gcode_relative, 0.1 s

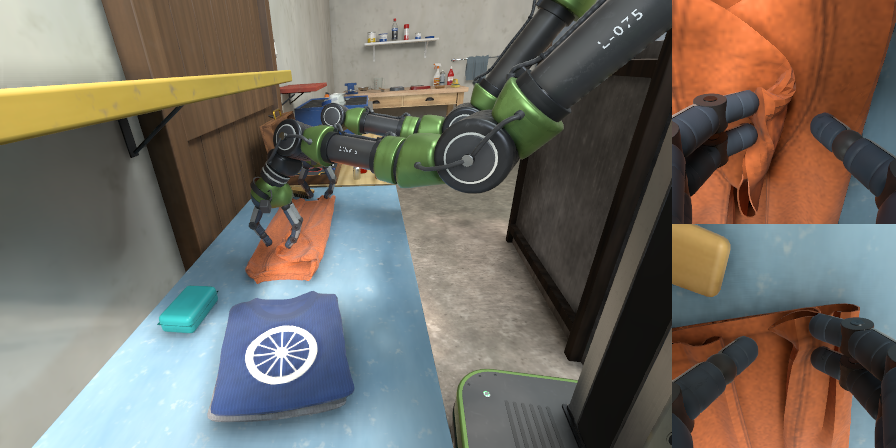R 685 -310 36, 0 0 -100, -99 -14 0, 32, tips 0 -25 146, 12 24 147, -12 24 147. L 693 4 38, 0 0 -100, 99 14 0, 32, tips 0 26 145, 12 -24 146, -12 -24 146. Base. Camera 393 623 389, 23 -87 -43, -97 -22 -6

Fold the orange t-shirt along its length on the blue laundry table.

T1 G91 G1 X0.1 Y0.0 Z0.7 A0.0 B0.0 C0.0 S32.7
T2 G91 G1 X0.4 Y0.1 Z0.6 A0.0 B0.0 C0.0 S32.3
